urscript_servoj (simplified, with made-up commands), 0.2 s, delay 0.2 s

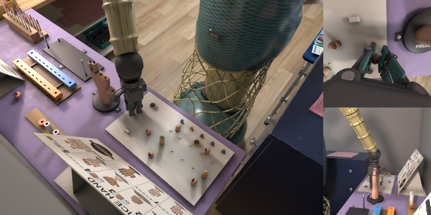R joints 138 10 29 119 -48 -36 80, 617 -46 861, 0 0 -100, -36 -93 0, 17. Torso joints 553. Camera 952 375 1628, -44 -37 -82, -67 74 2
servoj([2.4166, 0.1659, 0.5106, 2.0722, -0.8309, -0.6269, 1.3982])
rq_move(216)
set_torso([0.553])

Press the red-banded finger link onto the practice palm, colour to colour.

servoj([2.4721, 0.2192, 0.5514, 2.0689, -0.7990, -0.7172, 1.2980])
rq_move(255)
